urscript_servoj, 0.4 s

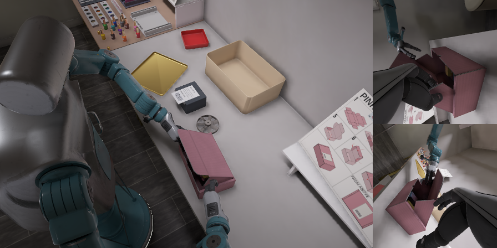R joints 5 56 -2 106 110 -55 -90, 450 -285 150, 47 30 -83, 9 92 38, 82, tips 15 -2 124, 21 95 125, 4 95 125. L joints 50 37 -78 116 9 -34 -18, 474 7 115, 80 -13 -59, 11 99 -6, 0, tips 17 -43 122, 22 -55 124, 5 -56 124. Torso joints 303. Base. Camera 229 -534 1030, 22 53 -81, 93 -38 1
servoj([0.0803, 0.9777, -0.0323, 1.8559, 1.9130, -0.9578, -1.5679]) # right
rq_move(37) # right
set_thumb([0.015, -0.002, 0.124]) # right
set_index([0.021, 0.095, 0.125]) # right
set_middle([0.004, 0.095, 0.125]) # right
servoj([0.8675, 0.6395, -1.3531, 2.0165, 0.1493, -0.5967, -0.3081]) # left
rq_move(255) # left
set_thumb([0.017, -0.043, 0.122]) # left
set_index([0.022, -0.055, 0.124]) # left
set_middle([0.005, -0.056, 0.124]) # left
set_torso([0.303])
set_base([0.000, 0.000, 0.0000])

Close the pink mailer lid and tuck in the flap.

servoj([0.4175, 0.8765, -0.2337, 1.5708, 1.9738, -1.1339, -1.3859]) # right
set_middle([0.004, 0.096, 0.125]) # right
servoj([0.8676, 0.6385, -1.3546, 2.0134, 0.1518, -0.5972, -0.3076]) # left
set_thumb([0.020, -0.058, 0.115]) # left
set_index([0.020, -0.043, 0.119]) # left
set_middle([0.004, -0.052, 0.122]) # left
